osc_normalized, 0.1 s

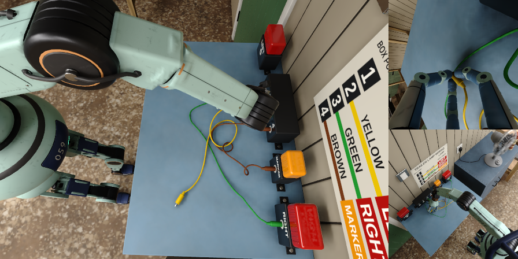R 593 187 26, -11 62 -78, 5 -78 -63, 8, tips 0 -11 144, 12 4 143, -12 4 144. Base. Camera 491 -191 628, -1 39 -92, 100 3 0

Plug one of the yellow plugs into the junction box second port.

[0.002, -0.008, 0.008, -0.058, 0.017, -0.137, 1.00, 0.000, 0.000, 0.000, 0.000, 0.000, 0.000, 0.000, 0.000, 0.000, 0.000, 0.000, 0.000]
